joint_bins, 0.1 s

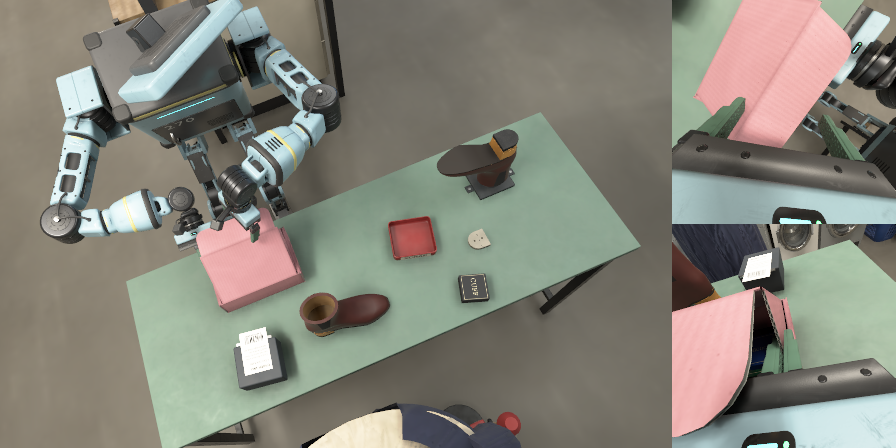R joints 107 33 -101 122 -164 86 99, 555 -108 111, 85 -1 -52, -2 -100 -2, 3. L joints 125 21 -85 85 -74 88 -2, 522 29 222, -6 -23 -97, -92 -36 14, 103. Torso joints 413. Base. Camera 1157 187 1376, -42 6 -91, 36 93 -10

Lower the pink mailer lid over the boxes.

128 128 128 128 128 128 128 12 127 114 127 103 133 141 106 239 128 128 128 128
